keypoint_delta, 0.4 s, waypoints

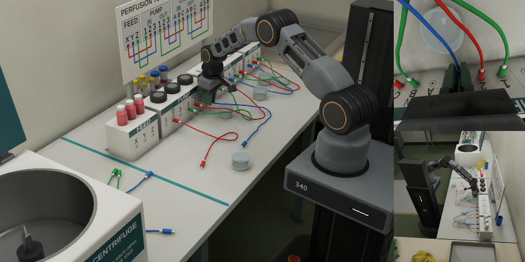R 29 849 1595, -10 99 7, -55 0 -83, 11. Base. Camera 903, -1 53 85, 100 2 0

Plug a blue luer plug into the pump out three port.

R488499507491500494503500512 B500500500
